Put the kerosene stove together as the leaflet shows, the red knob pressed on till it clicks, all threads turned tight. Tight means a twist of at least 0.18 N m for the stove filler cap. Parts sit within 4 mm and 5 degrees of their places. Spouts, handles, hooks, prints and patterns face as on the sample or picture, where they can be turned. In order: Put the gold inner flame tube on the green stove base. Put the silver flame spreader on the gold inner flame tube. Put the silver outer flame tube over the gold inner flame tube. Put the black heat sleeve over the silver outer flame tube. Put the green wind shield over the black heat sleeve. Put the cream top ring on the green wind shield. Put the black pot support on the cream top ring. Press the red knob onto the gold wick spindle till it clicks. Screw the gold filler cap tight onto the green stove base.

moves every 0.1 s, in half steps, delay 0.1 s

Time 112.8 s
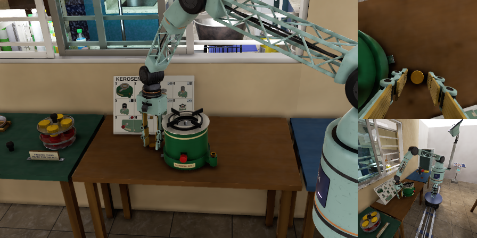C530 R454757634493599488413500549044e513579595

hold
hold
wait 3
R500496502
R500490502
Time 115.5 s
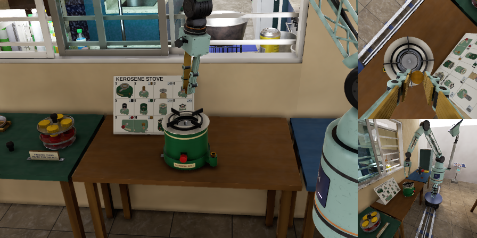C530 R505677618487599506462489592033e560495565

R591514449499528490500
R583534448497528490500
R571556449495528491500
R557574451495526491500
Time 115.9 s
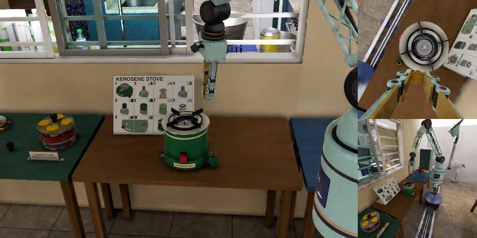C530 R523684607493599508482491598033e562493564

R538590455495524493500
R522596458494524497500
R508600467496524501500
R500596472497524504500
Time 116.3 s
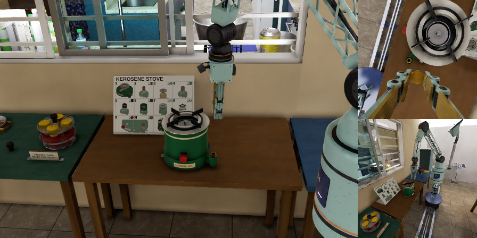C530 R529704598496600505500495600033e551505573

R496566483499518504500
R497532492
R499516494500504502500
R495516493500504502500
